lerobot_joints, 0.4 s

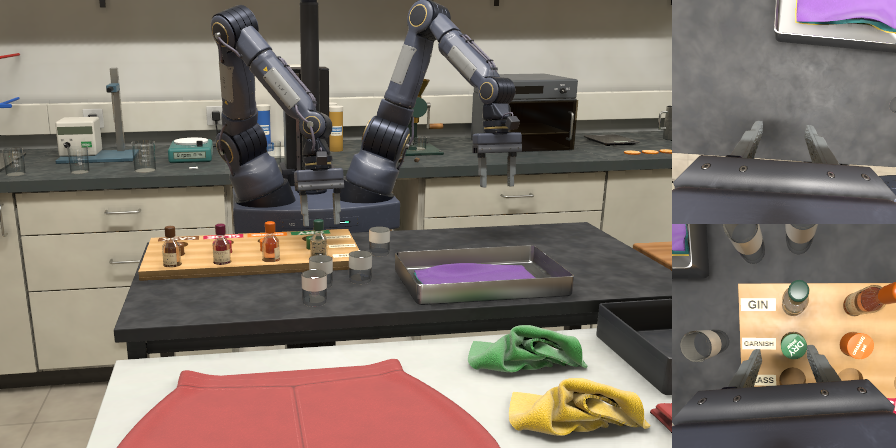R joints -33 32 2 118 -43 37 64, 390 -24 88, 24 2 -97, 8 -100 0, 64. L joints -21 3 -55 111 -11 49 -29, 355 422 156, 17 0 -99, -1 -100 0, 59. Torso joints 535. Base. Camera 2005 -223 550, -95 14 -28, 15 99 -1
{"right_j1.pos": -33.1, "right_j2.pos": 32.1, "right_j3.pos": 1.7, "right_j4.pos": 118.0, "right_j5.pos": -42.7, "right_j6.pos": 36.9, "right_j7.pos": 63.6, "right_grip.pos": 58, "left_j1.pos": -21.5, "left_j2.pos": 3.2, "left_j3.pos": -54.6, "left_j4.pos": 110.8, "left_j5.pos": -11.2, "left_j6.pos": 48.5, "left_j7.pos": -29.2, "left_grip.pos": 54, "t1.pos": 534.8, "forward.pos": 0.0, "left.pos": 0.0, "turn_left.pos": 0.0}

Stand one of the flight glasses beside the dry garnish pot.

{"right_j1.pos": -37.2, "right_j2.pos": 39.7, "right_j3.pos": 7.0, "right_j4.pos": 104.8, "right_j5.pos": -35.5, "right_j6.pos": 47.3, "right_j7.pos": 61.6, "right_grip.pos": 63, "left_j1.pos": -21.5, "left_j2.pos": 3.2, "left_j3.pos": -54.6, "left_j4.pos": 110.8, "left_j5.pos": -11.2, "left_j6.pos": 48.5, "left_j7.pos": -29.2, "left_grip.pos": 54, "t1.pos": 534.8, "forward.pos": 0.0, "left.pos": 0.0, "turn_left.pos": 0.0}
